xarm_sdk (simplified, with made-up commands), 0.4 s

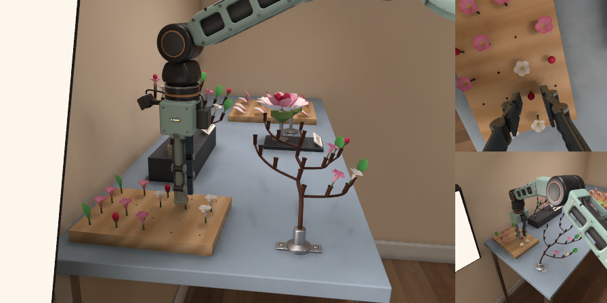R 671 -170 67, 1 -1 -100, -2 -100 1, 35. Base. Camera 472 582 401, 14 -94 -31, -99 -15 1
arm.set_servo_cartesian([670.8, -169.9, 67.2, 179.3, -0.6, -1.3])
arm.set_gripper_position(215)
base.move(0.0, 0.0, 0.0)

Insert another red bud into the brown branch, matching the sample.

arm.set_servo_cartesian([670.7, -169.9, 54.9, 179.2, -0.6, -1.3])
base.move(-0.1, -0.1, 0.0)
